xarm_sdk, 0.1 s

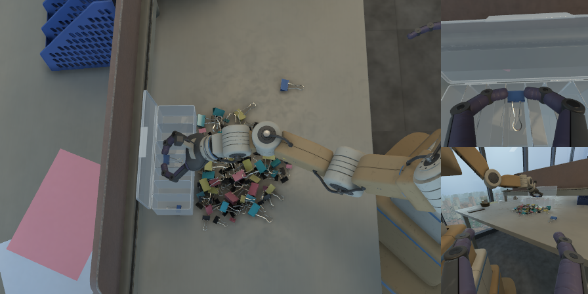R 274 -114 115, 8 99 -7, 99 -9 -13, 126, tips 0 -74 146, 0 74 147. L 563 568 79, 58 59 -56, 71 -70 0, 22, tips 0 21 130, 0 -17 131. Camera 16 736 1553, 30 -19 -94, -69 -72 -7
right.set_servo_cartesian([273.9, -114.2, 114.7, -119.3, -81.7, 24.2])
right.set_gripper_position(850)
right.move_thumb(0.0, -74.4, 146.1)
right.move_index(0.0, 73.6, 146.7)
left.set_servo_cartesian([563.1, 568.1, 79.0, -179.9, -56.0, 45.1])
left.set_gripper_position(145)
left.move_thumb(0.0, 21.4, 130.1)
left.move_index(0.0, -16.7, 131.0)

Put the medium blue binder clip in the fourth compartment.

right.set_servo_cartesian([274.0, -114.0, 114.7, -119.6, -81.7, 24.5])
left.set_servo_cartesian([563.0, 567.8, 78.7, -180.0, -56.0, 45.2])
left.set_gripper_position(174)
left.move_thumb(0.0, 24.4, 130.1)
left.move_index(0.0, -19.7, 131.0)
